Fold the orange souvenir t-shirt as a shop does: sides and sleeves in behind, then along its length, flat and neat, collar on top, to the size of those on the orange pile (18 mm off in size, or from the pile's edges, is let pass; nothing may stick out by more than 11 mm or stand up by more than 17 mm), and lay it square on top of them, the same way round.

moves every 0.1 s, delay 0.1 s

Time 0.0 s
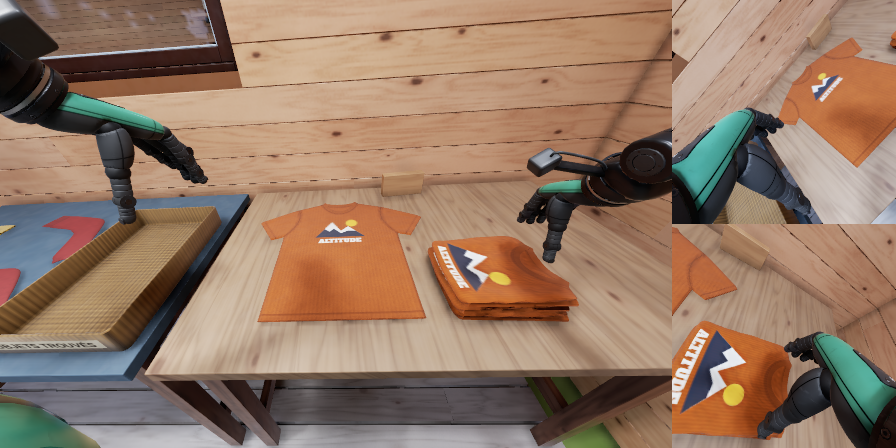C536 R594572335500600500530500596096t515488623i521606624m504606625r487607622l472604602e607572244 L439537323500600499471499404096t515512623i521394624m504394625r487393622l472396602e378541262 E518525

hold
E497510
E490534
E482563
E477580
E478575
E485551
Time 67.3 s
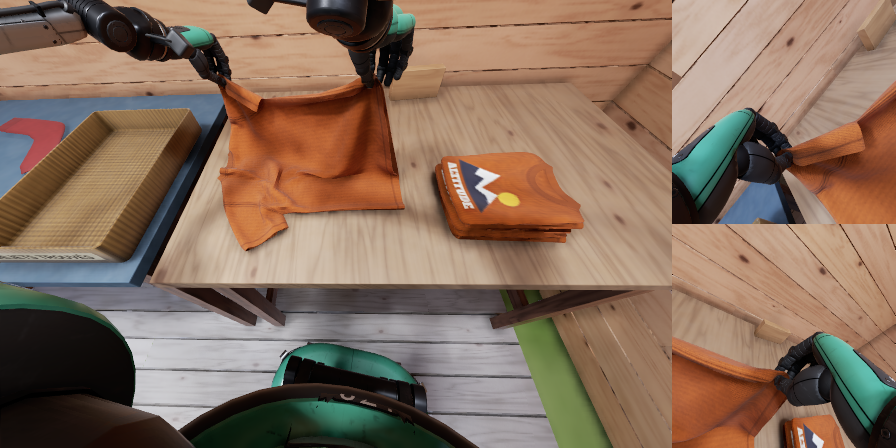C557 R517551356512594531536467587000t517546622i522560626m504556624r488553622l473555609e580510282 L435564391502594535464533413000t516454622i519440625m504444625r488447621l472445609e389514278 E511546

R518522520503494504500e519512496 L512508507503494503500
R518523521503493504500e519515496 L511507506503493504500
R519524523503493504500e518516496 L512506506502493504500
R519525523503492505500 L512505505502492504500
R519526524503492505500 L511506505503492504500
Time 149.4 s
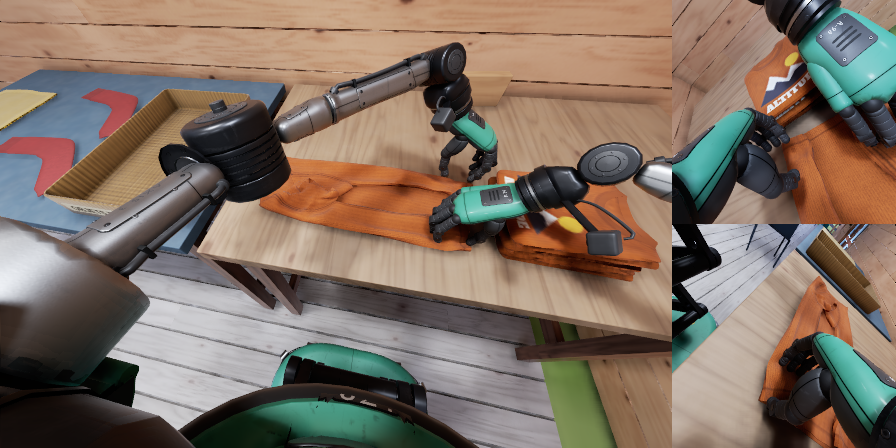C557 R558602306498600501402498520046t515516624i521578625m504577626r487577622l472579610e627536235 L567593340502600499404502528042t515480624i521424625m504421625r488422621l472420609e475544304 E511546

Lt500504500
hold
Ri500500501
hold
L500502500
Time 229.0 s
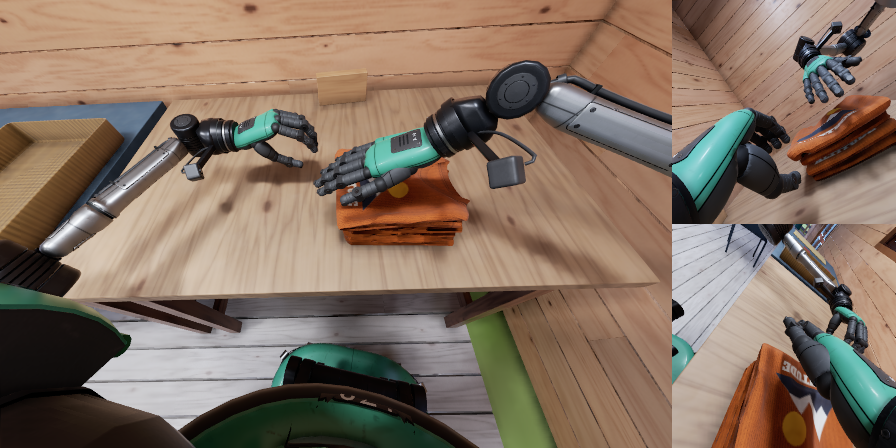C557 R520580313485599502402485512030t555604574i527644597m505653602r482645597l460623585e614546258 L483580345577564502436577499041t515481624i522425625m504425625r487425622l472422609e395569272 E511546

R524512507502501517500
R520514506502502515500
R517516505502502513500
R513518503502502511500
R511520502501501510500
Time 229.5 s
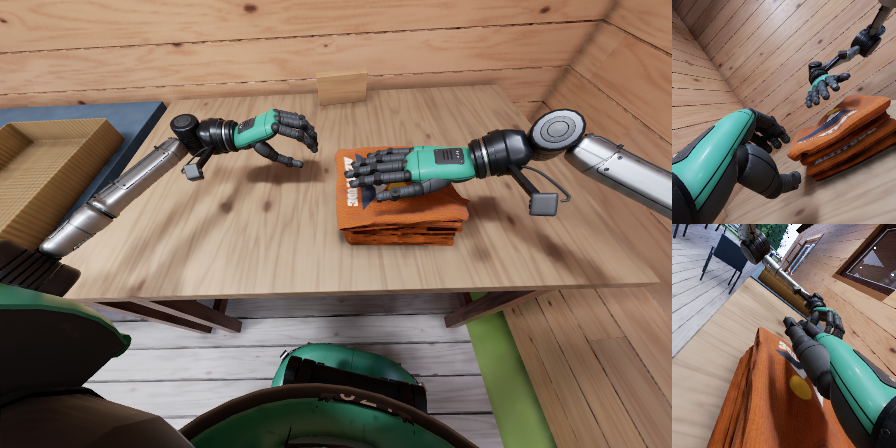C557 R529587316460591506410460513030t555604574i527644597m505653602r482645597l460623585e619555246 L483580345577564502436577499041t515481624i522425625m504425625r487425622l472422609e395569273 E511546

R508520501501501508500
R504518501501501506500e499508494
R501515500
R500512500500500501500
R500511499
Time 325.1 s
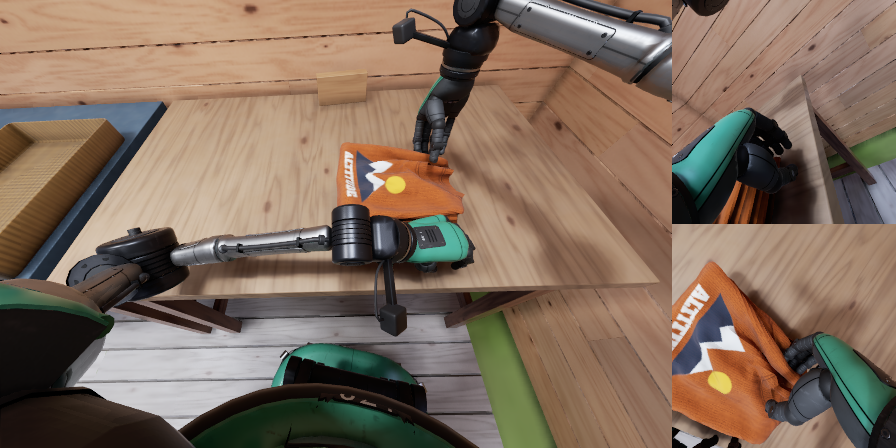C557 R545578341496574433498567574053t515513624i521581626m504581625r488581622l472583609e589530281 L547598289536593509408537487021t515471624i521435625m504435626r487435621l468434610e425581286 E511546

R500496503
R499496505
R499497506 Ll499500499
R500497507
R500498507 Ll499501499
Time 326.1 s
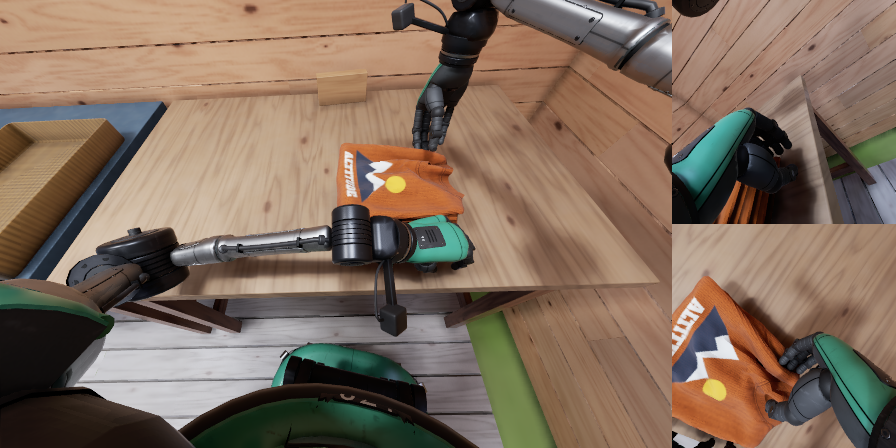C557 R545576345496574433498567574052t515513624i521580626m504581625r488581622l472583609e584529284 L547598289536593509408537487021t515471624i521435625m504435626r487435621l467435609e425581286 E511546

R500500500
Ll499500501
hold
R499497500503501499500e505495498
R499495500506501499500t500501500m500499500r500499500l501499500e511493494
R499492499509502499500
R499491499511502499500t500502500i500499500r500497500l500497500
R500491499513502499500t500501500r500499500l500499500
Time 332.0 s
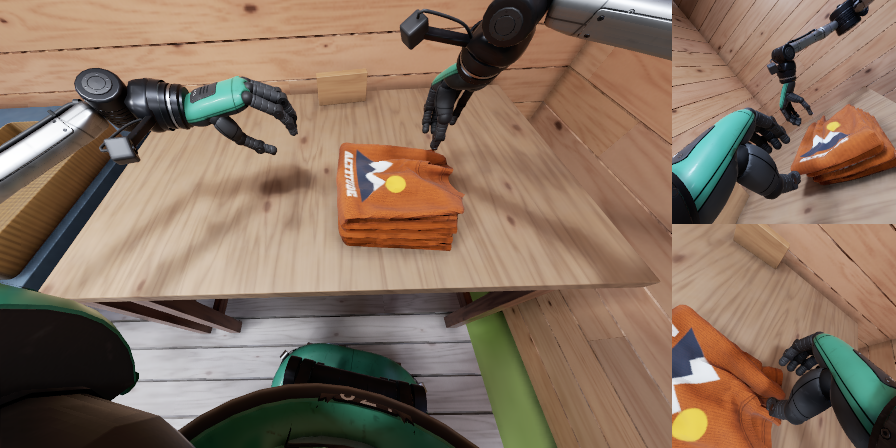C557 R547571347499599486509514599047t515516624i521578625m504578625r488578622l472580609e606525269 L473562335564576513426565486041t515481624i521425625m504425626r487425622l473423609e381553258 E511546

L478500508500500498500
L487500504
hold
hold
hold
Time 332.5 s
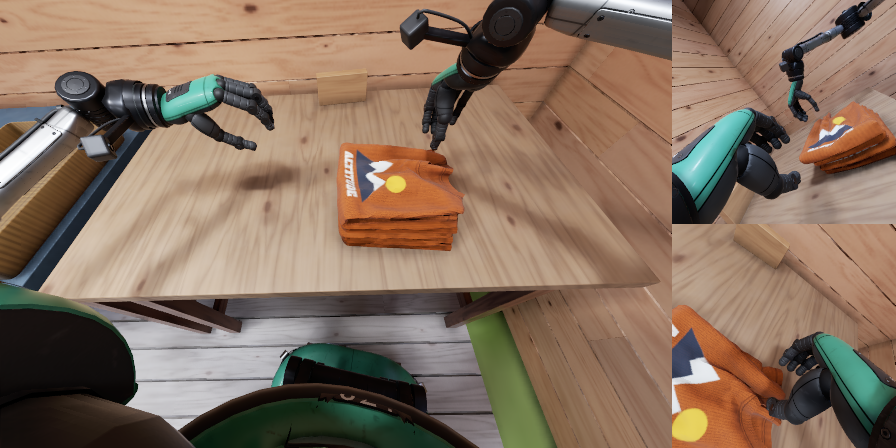C557 R547571347499599486509514599047t515516624i521578625m504578625r488578622l472580609e606525269 L466562338566574513427567486041t515481624i521425625m504425626r487425622l473423609e381556257 E511546

hold
R499501499501500500500r500499500l500499500
R499502498t500506500i500497500m500498500r500497500l500497500
R499504497502501500500t500502500i500498500l500498500
R499505497502502500500t500506500i500497500r500495500l500495500
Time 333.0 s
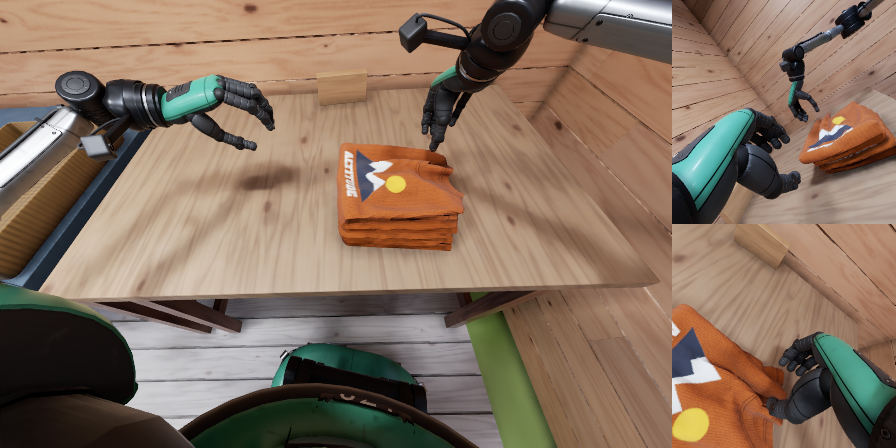C557 R546572347499599487509513599043t515519624i521576625m504577625r488576622l472578609e607525269 L466562338566574513427567486041t515481624i521425625m504425626r487425622l473423609e381556257 E511546

R498507496503502500500t501515497i500492499m500495499
R498507497503502500500t500504500i500495500m500495500r500495500l500496500
R498508497503502499500t500502500i500495500m500495500l500496500
R499509498503503499500t499495501i500501500m500499500
R499510498t500507499i500496499m500499499
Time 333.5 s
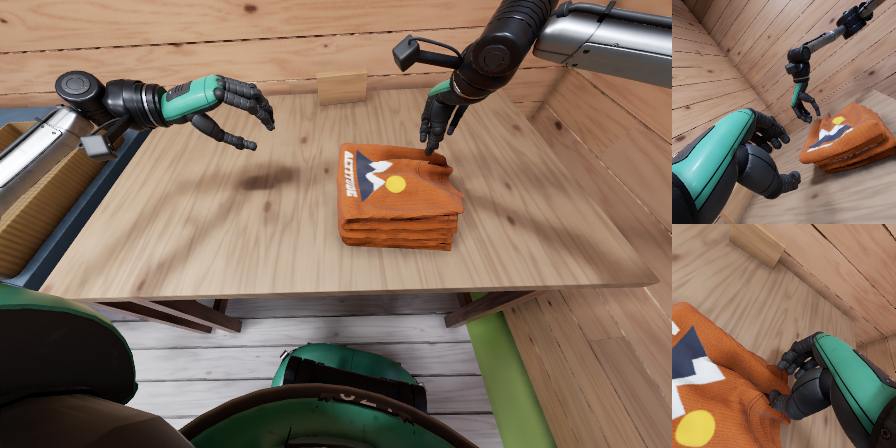C557 R545576345499600492513508599031t515525624i521570625m504571625r488570622l472572609e607527268 L466562338566574513427567486041t515481624i521425625m504425626r487425622l473423609e381556257 E511546

R500510499t500500501i500499500m500498500
R500509500t500506499i500497500m500498500
R500509500t500496501i500501501m500499501
R500508500m500499500
R500507500
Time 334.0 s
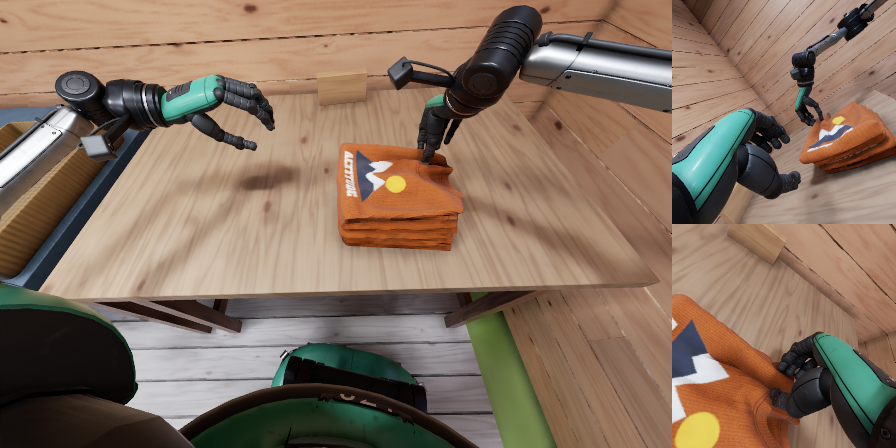C557 R545581345499600493514507599028t515526624i521569625m504570625r488570622l472571609e608529268 L466562338566574513427567486041t515481624i521425625m504425626r487425622l473423609e381556257 E511546

R500505500
R500504500
hold
R500501499
hold
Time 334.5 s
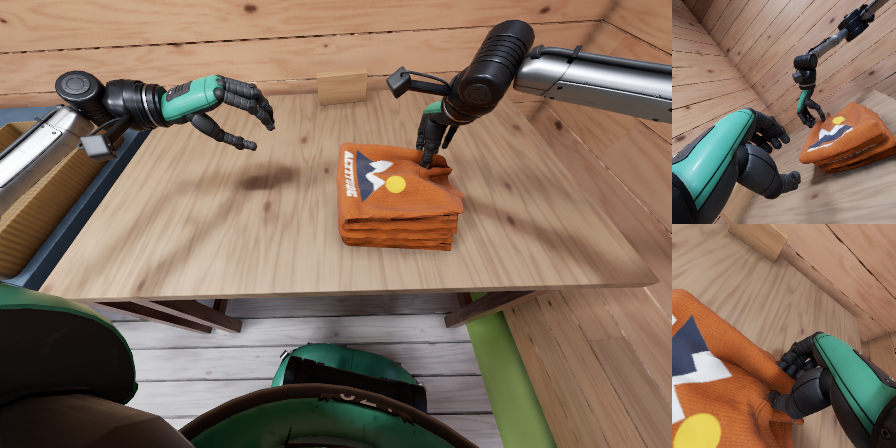C557 R545582345499600493514507599029t515525625i521569626m504569625r488570622l472571609e608530268 L466562338566574513427567486041t515481624i521425625m504425626r487425622l473423609e381556257 E511546

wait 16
R500498501t500502500i500499500r500496500l500497500
R500497502t500508498i500495499m500498500r500494500l500494500
R500496502t501518496i500490498m500496499
R500497502t502526491i500486496m500493498r500496500
Rt503526489i499486495m500492497r500497500l500497500
R500499501t502519492i499489496m500493498r500496500l500497500
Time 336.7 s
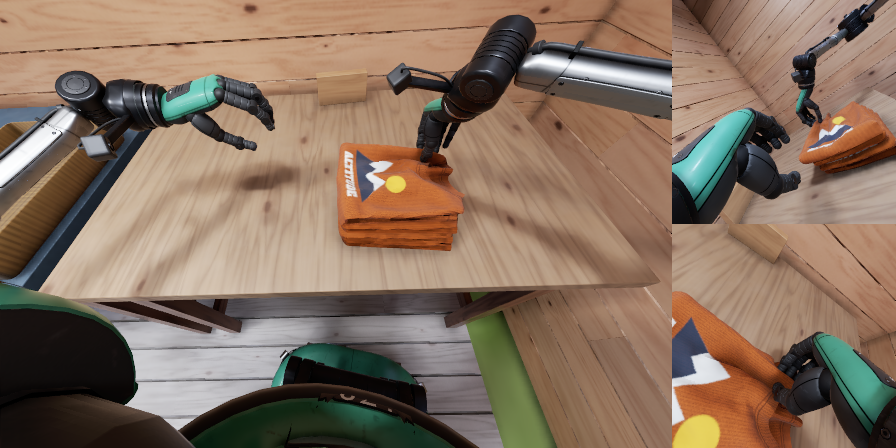C557 R545581346499600493514507599003t516543620i521559623m504564624r488564622l472566609e607529268 L466562338566574513427567486041t515481624i521425625m504425626r487425622l473423609e381556257 E511546

Rm500494499l500497500
R500499501t502516493i500488496r500497500l501497500
R500500501t502517492i500486496m500494499r500497500l501497500
R500500501l500497500
Rt502515493r500497499
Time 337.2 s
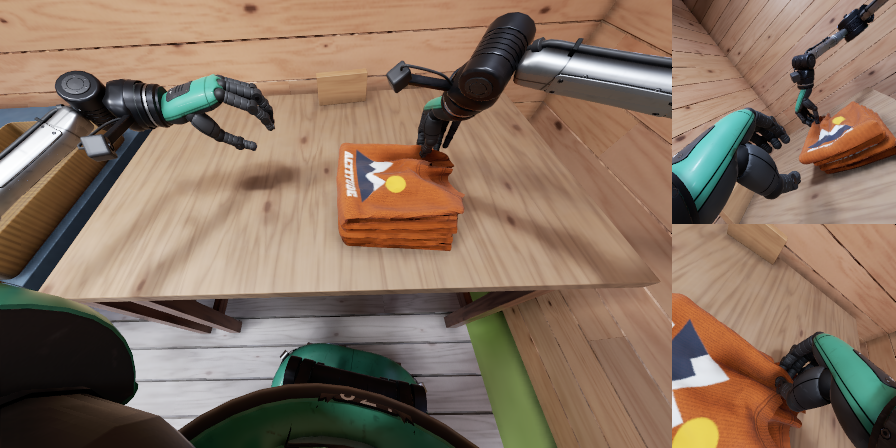C557 R545581347499600493514507599001t516544620i521560624m504560624r488559622l473561609e607529269 L466562338566574513427567486041t515481624i521425625m504425626r487425622l473423609e381556257 E511546

Rt502513494i500487496l500498500
Rt502517492i500486495m501494498r500498500l500498500
hold
R501500501t502520491i499484494m501493498r500498500e500496500
Rt502521490l500499500
Ri498483494
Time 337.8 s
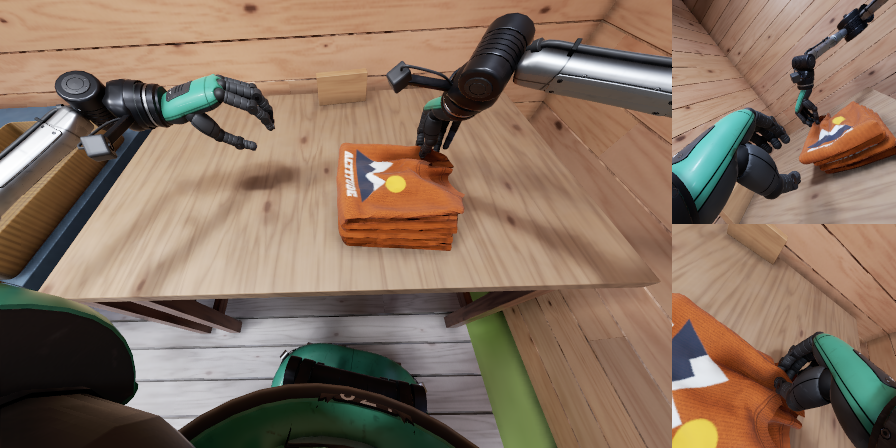C557 R546581347499600493514507599000t517544621i522559625m504559625r488555622l472558609e607528269 L466562338566574513427567486041t515481624i521425625m504425626r487425622l473423609e381556257 E511546

Rt502522489m500492497r500498500l500498500
Ri498482493
hold
Rt502520490i500483493
Rt502519491i500484494
Rt502518492m500494497
Rt501517493i500485495m500494498l501499500
Rt502516493r500499500
Ri500486495
Rt501515494r500498500l500499500
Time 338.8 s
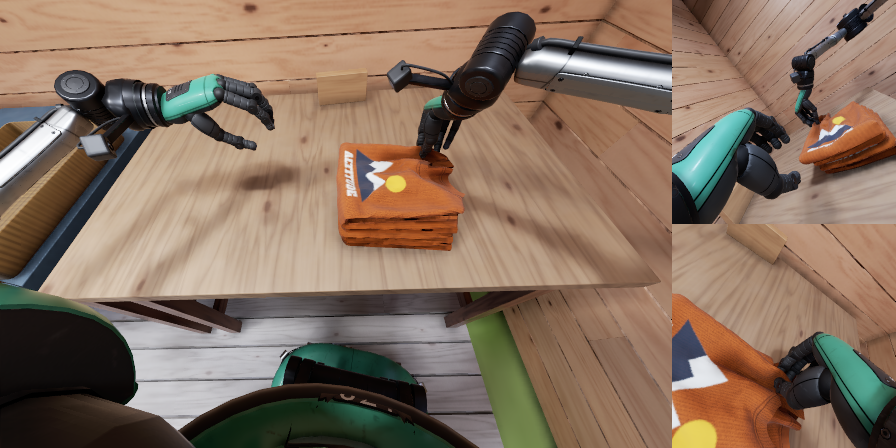C557 R546581347499600493514507599000t517543622i522559626m504558625r488553622l473555609e607528269 L466562338566574513427567486041t515481624i521425625m504425626r487425622l473423609e381556257 E511546

Rt500513495i498488496m501495498
R500499501499500500500t500510496i499489496
R500498502498500500500t500509497i499490497
R500498503496500501500t500508497m500496498
R500498504494499501500
R500498504492499501500t500507498i500491497m500497499
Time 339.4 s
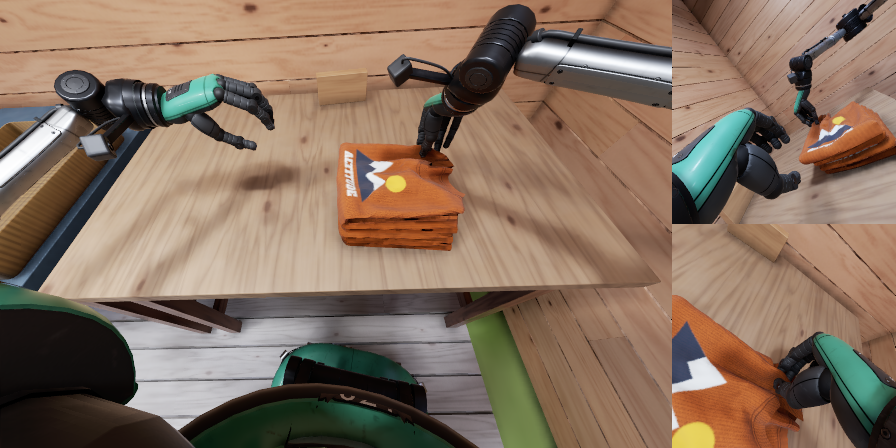C557 R546581348498599488513512598001t516542623i521558626m504558625r488552622l472554609e605528270 L466562338566574513427567486041t515481624i521425625m504425626r487425622l473423609e381556257 E511546

R500497505492499501500t500506498i500492497
R500497506491499501500
R500497507490499501500t499505499
R500498507489499502500i499493498
R500499507489499502500
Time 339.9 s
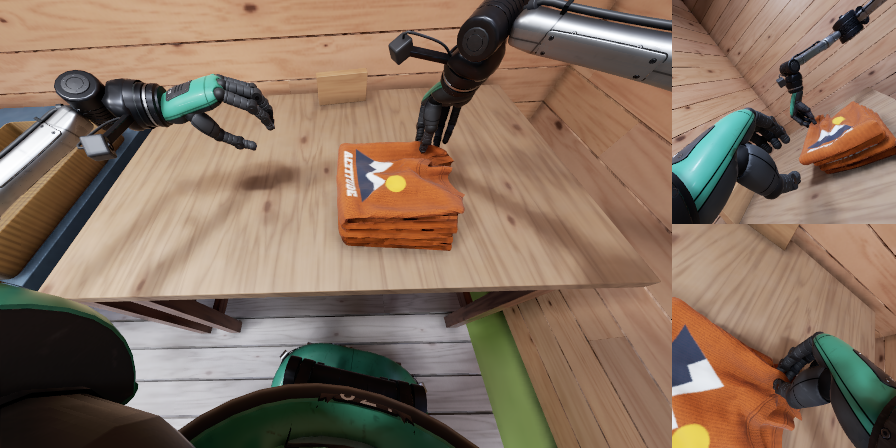C557 R546579350496596471511529595001t516541624i521557626m504557625r488552622l473554609e599528275 L466562338566574513427567486041t515481624i521425625m504425626r487425622l473423609e381556257 E511546

R500500507489499501500t500505498r500499500l500499500
R500501507489499501500t500503499i500495498
R500501507490499501500t499502499m500498499r500498500
R500501507491499501500t499501500i500496499m500499500l500499500
R500501506492499500500t499501500
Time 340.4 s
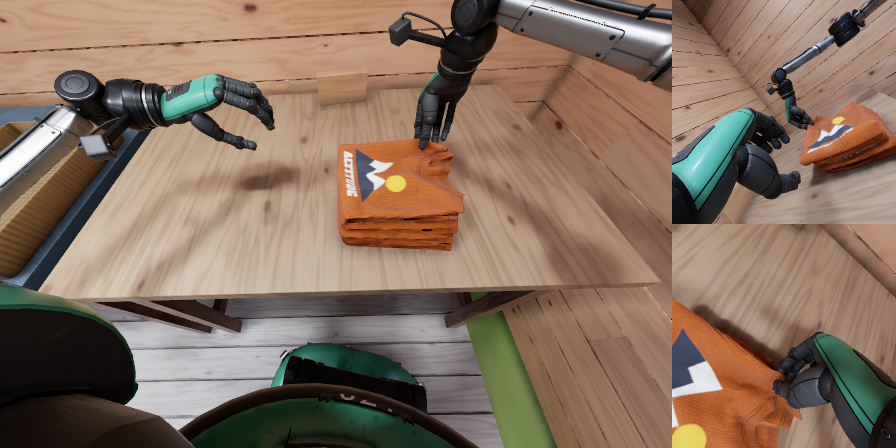C557 R546580353495589454509546588002t516540624i521557625m504557625r488551622l472553609e590528281 L466562338566574513427567486041t515481624i521425625m504425626r487425622l473423609e381556257 E511546

R500501505492499500500i500497500
R500501504493499501500t500501500
R500501503495499501500
R500501502497500500500m500499500l500499500
hold
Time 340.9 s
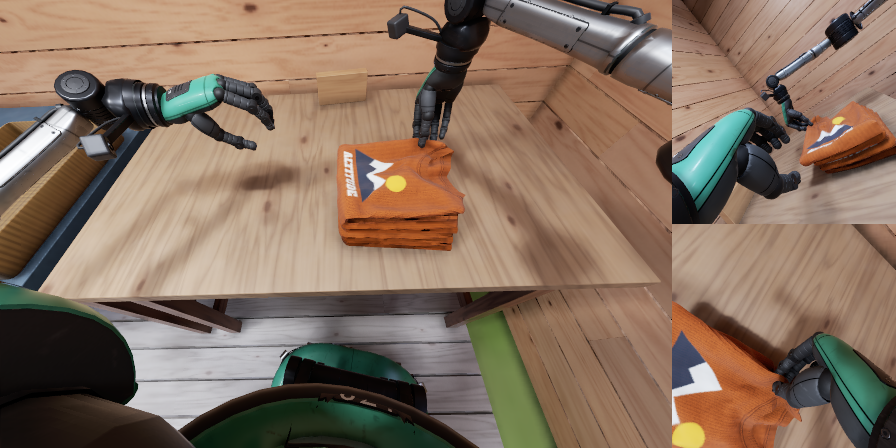C557 R546580355495583445507556583003t516538625i521556626m504556625r488550622l472552609e582529284 L466562338566574513427567486041t515481624i521425625m504425626r487425622l473423609e381556257 E511546

hold
Rr500499499
R500500500
hold
hold
R500500500
hold
R501500500
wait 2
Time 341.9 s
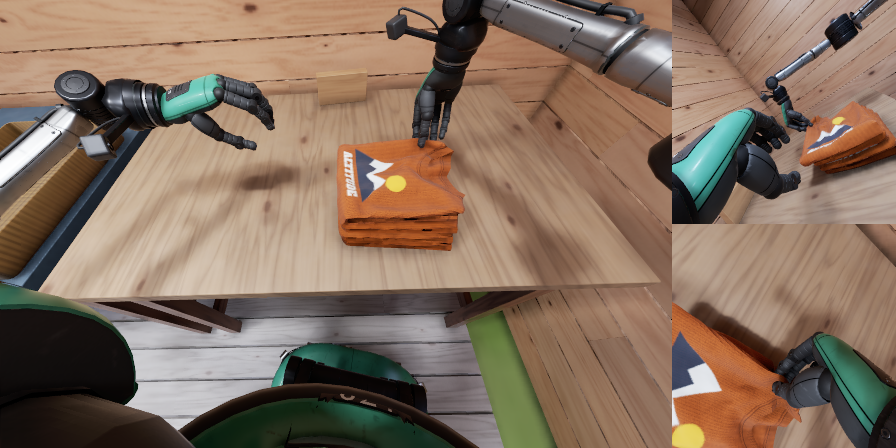C557 R546580355495583445507556583003t516538625i521556626m504556626r488549621l472551609e582529284 L466562338566574513427567486041t515481624i521425625m504425626r487425622l473423609e381556257 E511546

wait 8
R500500501499498501500
R500501502499497501500
R499501503499496501500
R499501503499495501500
R499501504499494501500
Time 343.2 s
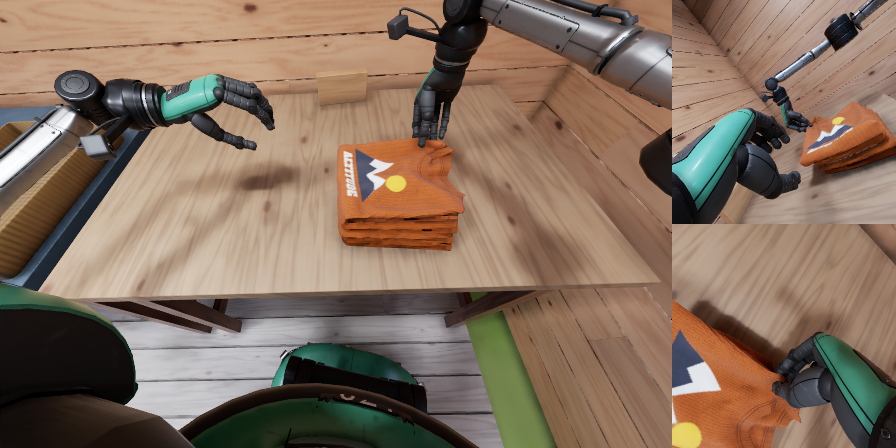C557 R546581356496582443503557582003t516538625i521556626m504556626r488549621l472551609e579530285 L466562338566574513427567486041t515481624i521425625m504425626r487425622l473423609e381556257 E511546

R500502504499493502500
R500502504499492502500
R500501504498493502500
R499501504498493501500
R499501504499494501500
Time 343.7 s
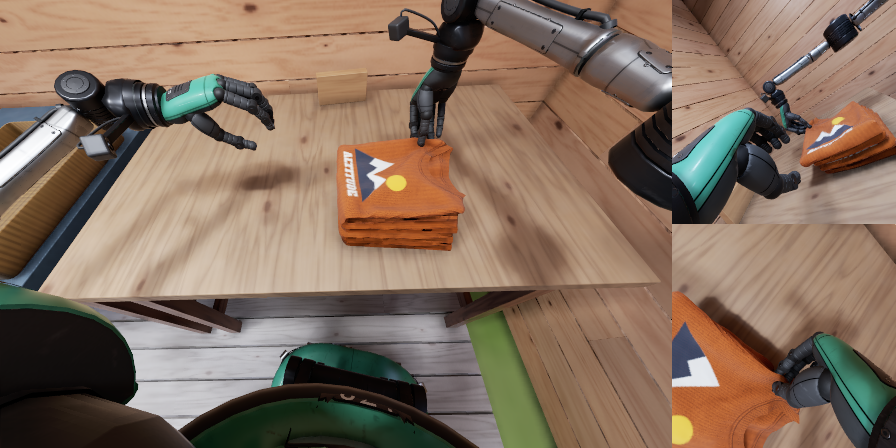C557 R546582358501581441492559580003t516538625i521556626m504556626r488549621l472551609e573531287 L466562338566574513427567486041t515481624i521425625m504425626r487425622l473423609e381556257 E511546

R500501503499495501500
R500501502499497501500
R501500501500498500500
R500500500
hold
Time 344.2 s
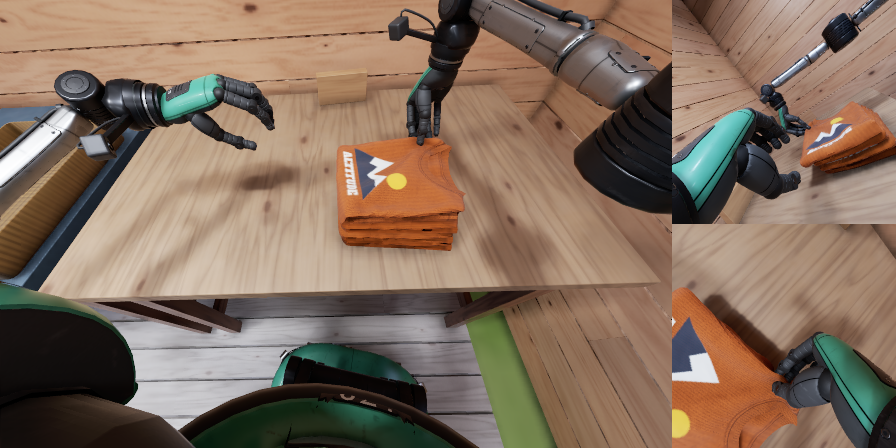C557 R546582359504580440486560579003t516538625i521556626m504556626r488549621l472551609e569531288 L466562338566574513427567486041t515481624i521425625m504425626r487425622l473423609e381556257 E511546

hold
hold
R500500498500501500500
R500500497500502500500
R500501496501502499500
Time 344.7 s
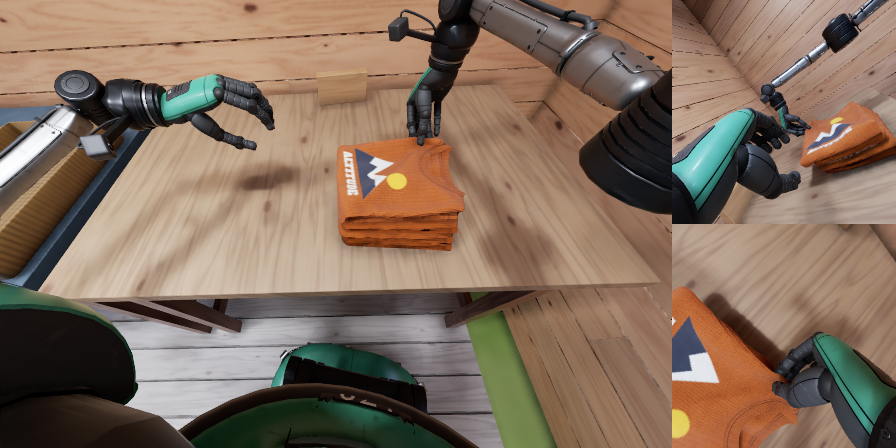C557 R546582359504580440487560579003t516538625i521556626m504556626r488549621l472551609e571531288 L466562338566574513427567486041t515481624i521425625m504425626r487425622l473423609e381556257 E511546

R501501496501503499500
hold
R500500497501502500500
Rt499501499i500499499r500502501l500502500
R500499498500501500500t499499500i500500499m500500499r500506501l500505500
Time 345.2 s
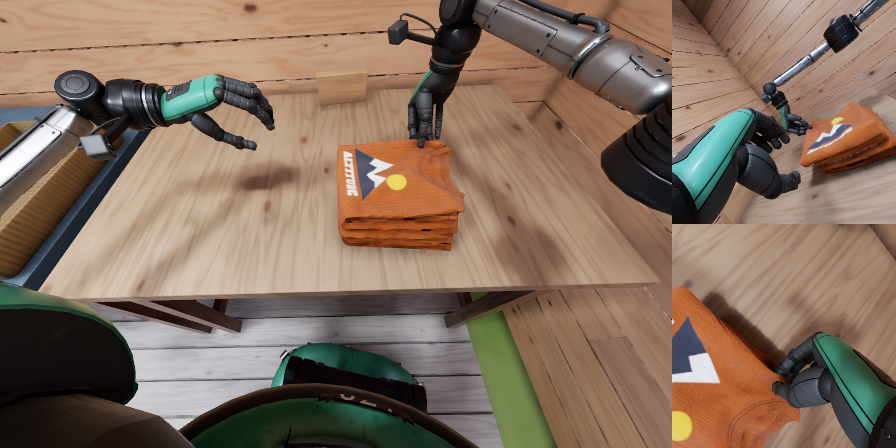C557 R546583357503581441490558580003t516538625i521556626m504556626r488550621l472552609e576531287 L466562338566574513427567486041t515481624i521425625m504425626r487425622l473423609e381556257 E511546

R501499498t499495500i500505500m500504500r500510500l500508500
Rt499498500i500502500m500502500r500507500l500506500
R500499498t500493500i500507500m500506500r500508500l500509500
R500498499t500498500i500501500m500501500r500503500l500504500
R500498499t500494500i500506500m500506500r500507500l500508500e502495498
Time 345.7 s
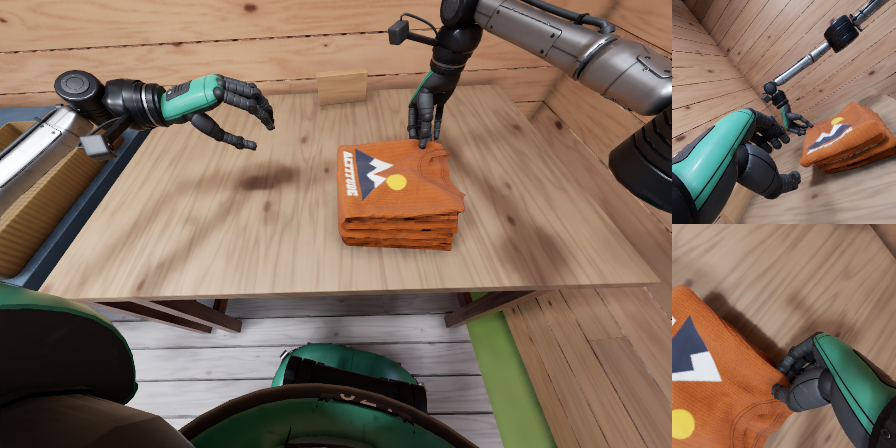C557 R546582356502581441491559580014t515532625i521561625m504561625r488561622l472563609e576531286 L466562338566574513427567486041t515481624i521425625m504425626r487425622l473423609e381556257 E511546

R500498499t500499500i500501500m500502500r500502500l500502500
R500497499t500494500i500506500m500506500r500506500l500506500
R500497500501500500500t500499500i500501500m500501500r500501500l500501500
R500495501502501499500t500494500i500506500m500505500r500506500l500506500
R500493502502501499500t500499500i500501500m500501500r500501500l500501500
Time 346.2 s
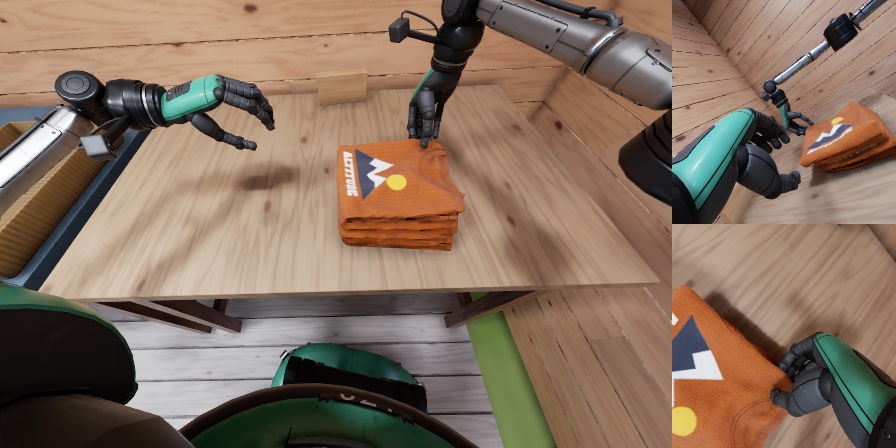C557 R546581357502581442491558581022t515528625i521565626m504565625r488566622l472568609e577529286 L466562338566574513427567486041t515481624i521425625m504425626r487425622l473423609e381556257 E511546

R500491503502501500500t500494500i500505500m500506500r500505500l500505500
R500490504502501500500t500499500i500501500m500501500r500501500l501501500
R500489504502501499500t500495500i500505500m500505500r500505500l501505500
R500488502502501499500t500499500i500501500m500501500r500501500l500501500
R500489501503500499500t500495500i500505500m500505500r500504500l500505500
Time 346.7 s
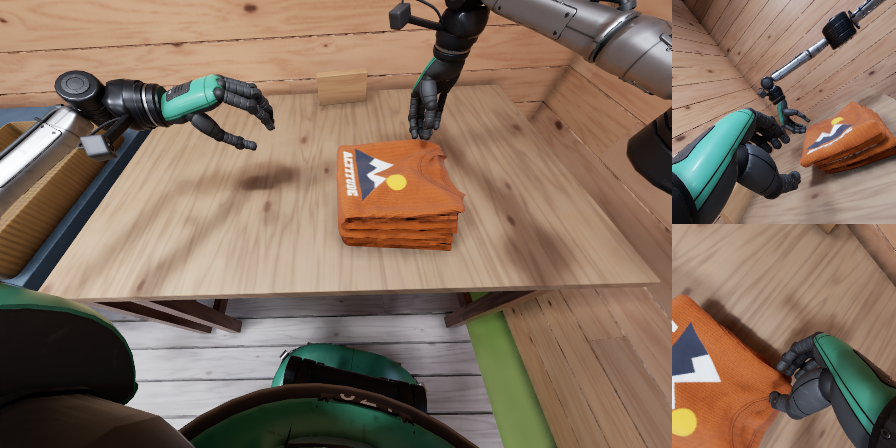C557 R546576358502583445493555583033t515523625i521571626m504571625r488572622l473573609e577527286 L466562338566574513427567486041t515481624i521425625m504425626r487425622l473423609e381556257 E511546

R500490500503500499500t500499500i500501500m500501500r500501500l500501500
R499490499503501500500t500496500i500504500m500504500r500504500l500504500
R498489498502501500500t500499500i500501500m500501500r500501500l500501500
R497489497502501499500t500496500i500503500m500503500r500503500l500503500
R497489496502501499500r500502500
